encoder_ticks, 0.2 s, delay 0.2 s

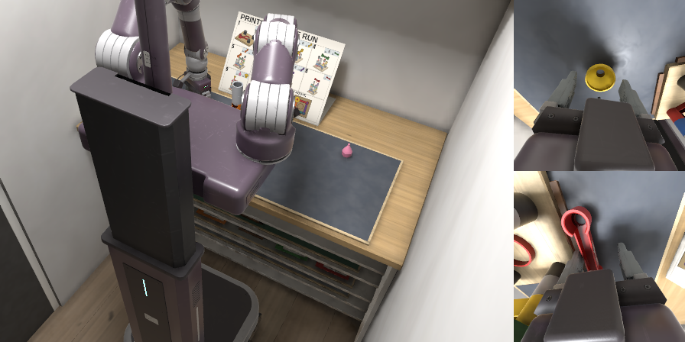R joints -20 66 32 59 -1 24 -70, 471 -38 36, -1 -1 -100, 100 2 -1, 65. L joints 6 50 44 71 -1 15 -30, 442 232 69, 0 0 -100, -40 -92 0, 80. Torso joints 843. Base. Camera -679 -491 1111, 64 27 -72, 45 -89 6
1816,2799,2408,2719,2039,2319,1251,65,2120,2611,2547,2859,2042,2222,1712,80,843,0,0,2048

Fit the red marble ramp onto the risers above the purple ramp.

1820,2802,2406,2716,2047,2321,1240,17,2120,2612,2547,2859,2042,2222,1712,80,843,0,0,2048
